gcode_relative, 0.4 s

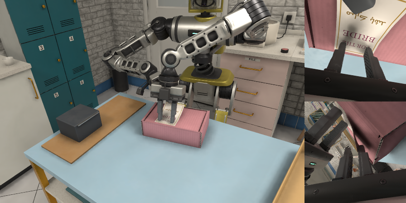R 436 -25 94, 63 72 -29, -41 -1 -91, 12. L 528 -6 82, 26 1 -96, -3 100 0, 35. Base. Camera 1130 250 534, -77 -39 -50, -42 91 -6

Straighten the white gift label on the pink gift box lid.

T1 G91 G1 X-6.1 Y-6.9 Z2.5
T2 G91 G1 X0.0 Y0.0 Z0.0 A0.0 B0.0 C0.0 S35.0
